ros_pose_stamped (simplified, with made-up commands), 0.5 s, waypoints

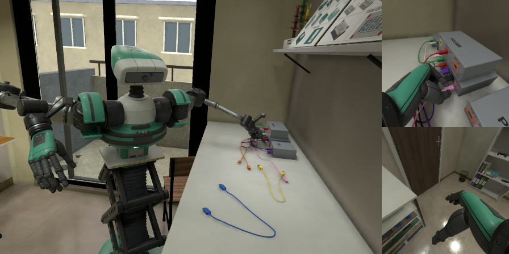R 415 -336 215, 15 44 -88, 94 -34 -1, 96, tips 15 -12 123, 21 106 124, 4 106 125, -13 107 122, -28 104 102. L 94 828 38, 41 46 -79, 74 -67 0, 1, tips 15 -35 124, 16 -56 125, 7 -45 63, -10 -43 56, -22 -42 51. Base. Camera 1141 -395 568, -81 51 -29, 52 85 5
right_pose: {position: {x: 0.4154, y: -0.3364, z: 0.2151}, orientation: {x: -0.794, y: -0.557, z: -0.194, w: 0.144}}
right_gripper: {position: 0.0960}
right_thumb: {thumb_x: 0.0150, thumb_y: -0.0120, thumb_z: 0.1231}
right_index: {index_x: 0.0211, index_y: 0.1056, index_z: 0.1242}
right_middle: {middle_x: 0.0040, middle_y: 0.1063, middle_z: 0.1253}
right_ring: {ring_x: -0.0125, ring_y: 0.1067, ring_z: 0.1216}
right_little: {little_x: -0.0281, little_y: 0.1044, little_z: 0.1022}
left_pose: {position: {x: 0.0942, y: 0.8278, z: 0.0376}, orientation: {x: -0.864, y: -0.385, z: -0.297, w: 0.133}}
left_gripper: {position: 0.0006}
left_thumb: {thumb_x: 0.0149, thumb_y: -0.0347, thumb_z: 0.1240}
left_index: {index_x: 0.0161, index_y: -0.0557, index_z: 0.1255}
left_middle: {middle_x: 0.0068, middle_y: -0.0449, middle_z: 0.0627}
left_ring: {ring_x: -0.0097, ring_y: -0.0427, ring_z: 0.0565}
left_little: {little_x: -0.0221, little_y: -0.0418, little_z: 0.0512}
base: {forward: 0.0000, left: 0.0000, turn_left: 0.000}

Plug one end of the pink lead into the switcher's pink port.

right_pose: {position: {x: 0.4158, y: -0.3361, z: 0.2150}, orientation: {x: -0.794, y: -0.557, z: -0.194, w: 0.144}}
left_pose: {position: {x: 0.0995, y: 0.8315, z: 0.0370}, orientation: {x: -0.860, y: -0.393, z: -0.295, w: 0.135}}
left_gripper: {position: 0.0000}
left_thumb: {thumb_x: 0.0199, thumb_y: -0.0649, thumb_z: 0.1110}
left_index: {index_x: 0.0221, index_y: -0.0272, index_z: 0.1110}
left_middle: {middle_x: 0.0067, middle_y: -0.0449, middle_z: 0.0631}
left_ring: {ring_x: -0.0098, ring_y: -0.0429, ring_z: 0.0563}
left_little: {little_x: -0.0218, little_y: -0.0416, little_z: 0.0518}
base: {forward: 0.0000, left: 0.0001, turn_left: 0.000}
